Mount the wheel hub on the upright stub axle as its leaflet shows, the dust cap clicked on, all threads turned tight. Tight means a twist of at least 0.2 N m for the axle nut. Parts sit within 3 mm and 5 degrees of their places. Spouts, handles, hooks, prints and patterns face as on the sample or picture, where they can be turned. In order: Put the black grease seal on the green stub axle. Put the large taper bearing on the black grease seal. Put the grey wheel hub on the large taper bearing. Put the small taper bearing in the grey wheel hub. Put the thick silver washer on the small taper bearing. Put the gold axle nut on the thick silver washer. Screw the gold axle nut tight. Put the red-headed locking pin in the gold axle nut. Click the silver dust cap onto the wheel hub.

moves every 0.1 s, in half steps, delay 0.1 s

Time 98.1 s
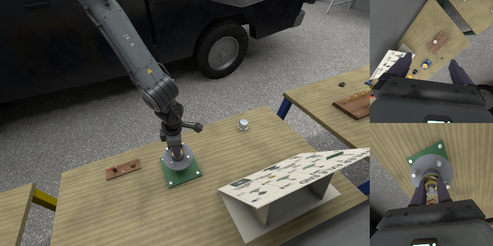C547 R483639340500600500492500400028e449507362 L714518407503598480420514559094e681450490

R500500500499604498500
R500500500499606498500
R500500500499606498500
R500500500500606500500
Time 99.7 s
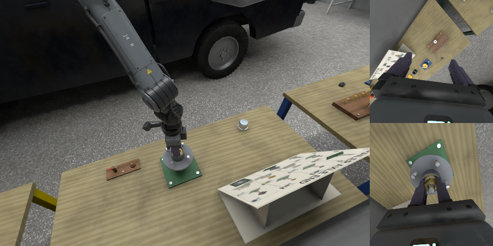C547 R483640340500600500515500599028e448507362 L714518407503598480420514559094e681450490

R502498499500602500500
R502498499500578500500
R502498499500552500500
R502498499500540500500
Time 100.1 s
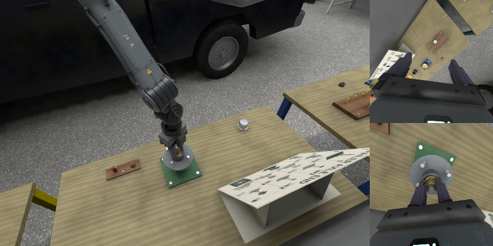C547 R483640340500600500574500568028e448507362 L714518407503598480420514559094e681450490

R500500500500486500500
hold
R500500500500488500500
hold
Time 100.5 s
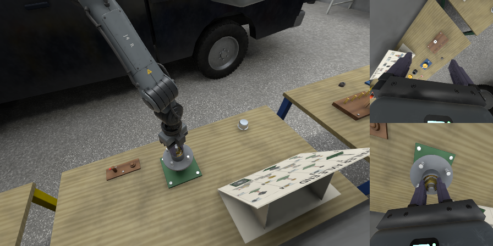C547 R483640340500600500570500571028e448507362 L714518407503598480420514559094e681450490

hold
R500500500500504500500
R500500500500510500500
R500500500500512500500
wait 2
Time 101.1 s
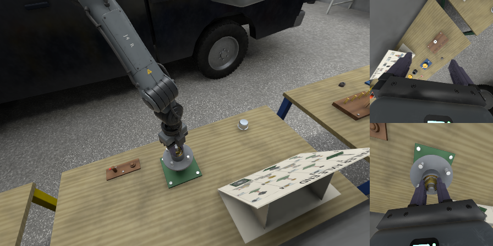C547 R483640340500600500573500569028e448507362 L714518407503598480420514559094e681450490

R500500500500502500515
hold
hold
R500500500500502500500
hold
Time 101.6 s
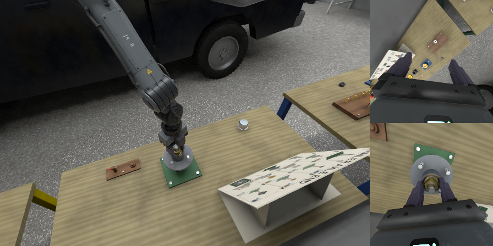C547 R483640340500600500573500568043e448507362 L714518407503598480420514559094e681450490

hold
R497482499501494502500
R493464498501486504491
R477460495501476508500
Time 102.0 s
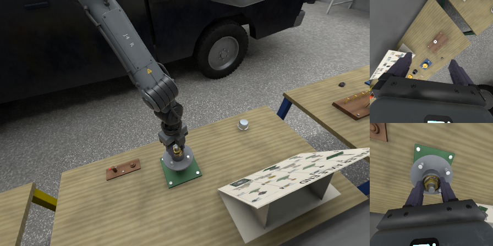C547 R482637340499600501571500570043e448504362 L714518407503598480420514559094e681450490

R456470496501470510500
R433494496503468509500
R411518495504466511500
R406528497504464511500
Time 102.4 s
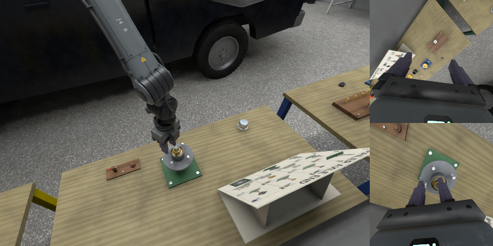C547 R471633338492600501554503584034e448499362 L714518407503598480420514559094e681450490

R407530494501466510500
R405530495501466510500
R407530494502466512500
R409532494502466512500
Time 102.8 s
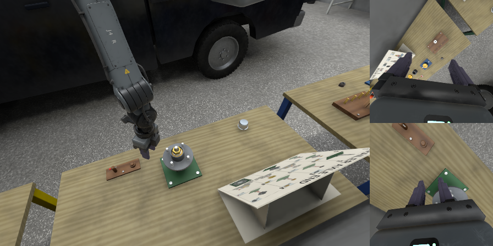C547 R450640337484599500529505596034e448502362 L714518407503598480420514559094e681450490

R409532494501466510500
R408530496502466512500
R409530494502464512500
R411530493501464510500
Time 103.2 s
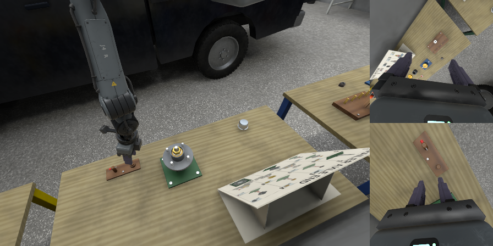C547 R430647336476597497502504600034e448509363 L714518407503598480420514559094e681450490

R411528495501466510500
R414528496502468512500
R422528495501470510500
R439522494501476508500
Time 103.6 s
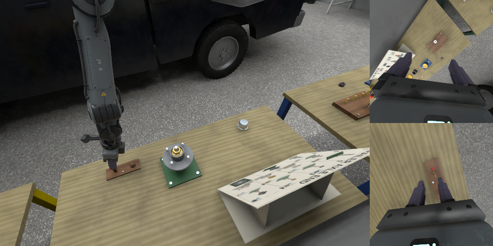C547 R410653335470595491477501597034e447518365 L714518407503598480420514559094e681450490

R456514496500482506500
R478506497
hold
R500500500500500500500
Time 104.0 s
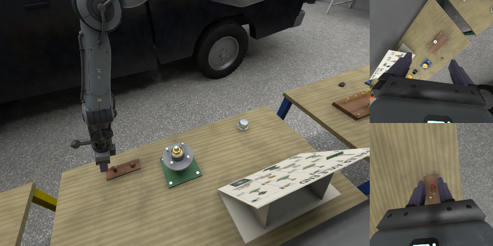C547 R402656334468594488466500594034e447522366 L714518407503598480420514559094e681450490

hold
R500502500500500500492
R502512499
R502524499
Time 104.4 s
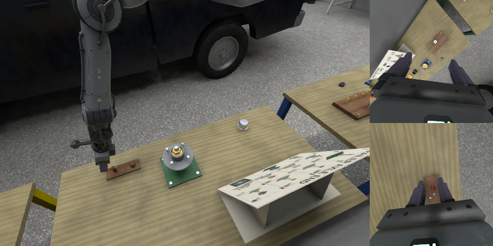C547 R402657334468594488466500594034e448523366 L714518407503598480420514559094e681450490

R503528501
R500524500
R499520498
R500520500
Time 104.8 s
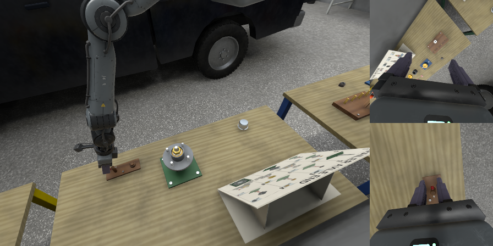C547 R402663334468594488466500594026e449530368 L714518407503598480420514559094e681450490

hold
hold
hold
R500500500500500500474
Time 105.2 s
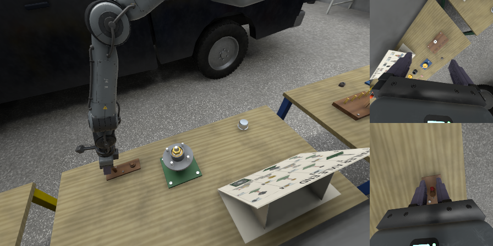C547 R402664334468594488466500594026e449531368 L714518407503598480420514559094e681450490

hold
hold
hold
hold
hold
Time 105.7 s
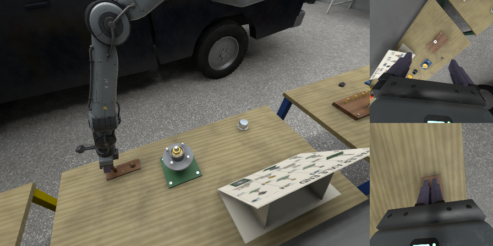C547 R403664334468594488466500594007e449531368 L714518407503598480420514559094e681450490

hold
hold
R485500494
R473500488
R468500488
